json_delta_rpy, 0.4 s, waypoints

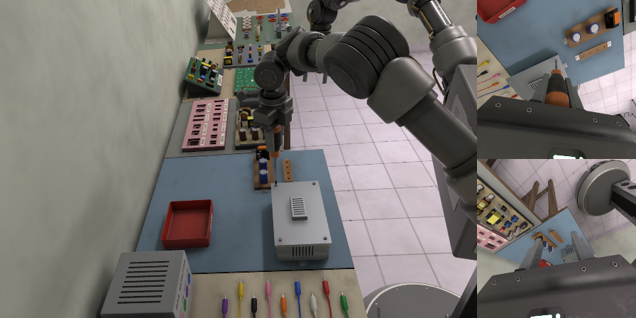R 478 -412 232, 4 34 -94, -99 12 0, 55. L 543 -43 221, 0 0 -100, -40 -92 0, 29. Camera 372 720 782, 27 -74 -61, -96 -27 -10

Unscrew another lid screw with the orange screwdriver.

{"right": {"position": {"x": -0.1, "y": -0.2, "z": -0.1}}, "left": {"position": {"x": 0.2, "y": 1.7, "z": -0.5}, "rotation": {"roll": 0.0, "pitch": 0.0, "yaw": -54.6}, "grip": 0.00}}
